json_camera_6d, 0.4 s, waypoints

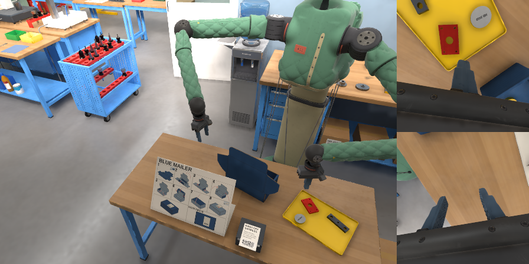R 28 27 1477, 16 81 57, -61 54 -58, 58. L 545 274 1289, 3 84 54, -100 1 5, 0. Base. Camera 1212, -4 -76 -65
{"right": {"position": [0.028, 0.027, 1.477], "rotation": [0.775, 0.251, -0.580, -0.610, 0.536, -0.584], "gripper": 0.058}, "left": {"position": [0.545, 0.274, 1.289], "rotation": [-0.036, 0.538, -0.842, -0.999, 0.008, 0.048], "gripper": 0.000}, "base": [0.000, 0.000, 0.000]}

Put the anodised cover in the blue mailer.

{"right": {"position": [0.028, 0.027, 1.477], "rotation": [0.775, 0.250, -0.581, -0.610, 0.536, -0.584], "gripper": 0.058}, "left": {"position": [0.571, 0.314, 1.304], "rotation": [0.132, 0.528, -0.839, -0.990, 0.120, -0.080], "gripper": 0.038}, "base": [0.000, 0.000, 0.000]}
